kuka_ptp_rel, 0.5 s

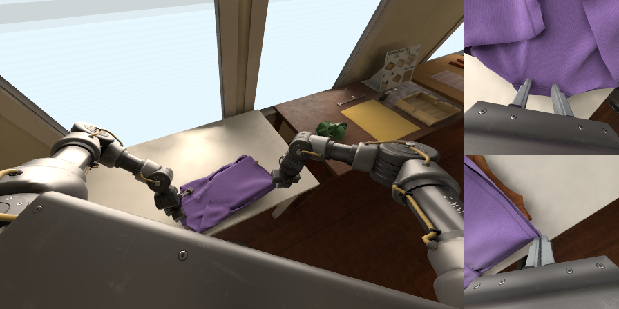R joints 71 16 -104 86 -70 -17 -35, 480 -126 93, 0 0 -100, 26 -97 0, 3. L joints 59 45 -125 116 -43 -42 -76, 261 303 13, 0 0 -100, -71 -70 0, 40. Torso joints 882. Base. Head 14 54. Camera 120 17 788, 56 14 -81, 25 -97 0

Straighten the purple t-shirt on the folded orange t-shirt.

R: PTP_REL {A1 1.04, A2 -1.11, A3 0.63, A4 -0.31, A5 -1.11, A6 1.04, A7 15.21}
R: GRIP(3.2)
L: PTP_REL {A1 -0.01, A2 0.03, A3 0.00, A4 -0.02, A5 0.05, A6 0.03, A7 -0.06}
